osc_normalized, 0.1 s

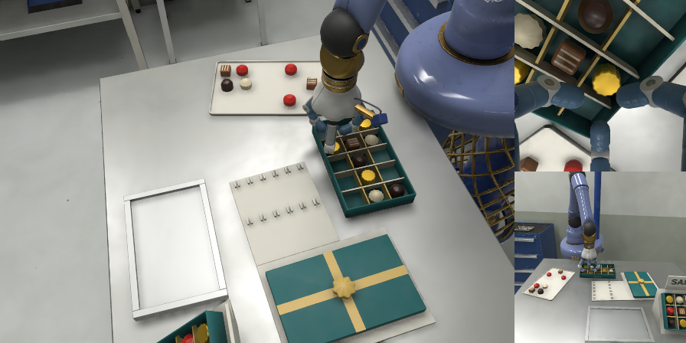R 405 174 940, 0 0 -100, 98 18 0, 31, tips 0 -23 133, 20 12 133, -21 12 133. Camera 581 743 1657, -2 -58 -82, -99 12 -6

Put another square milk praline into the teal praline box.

[0.002, -0.113, 0.007, 0.002, -0.002, 0.112, 0.56, 0.000, 0.000, 0.000, 0.000, 0.000, 0.000, 0.000, 0.000, 0.000]
